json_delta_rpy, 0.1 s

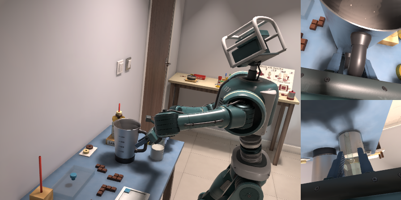R 403 9 73, 10 76 -64, -99 13 0, 31. L 485 145 109, 72 2 -69, 2 -100 0, 37. Base. Camera 108 1249 745, 28 -90 -33, -94 -33 10

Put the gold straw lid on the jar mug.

{"right": {"position": {"x": -0.4, "y": -4.8, "z": 4.2}}, "left": {"position": {"x": -2.6, "y": 0.1, "z": 4.0}, "rotation": {"roll": 0.1, "pitch": -0.5, "yaw": 0.0}}}
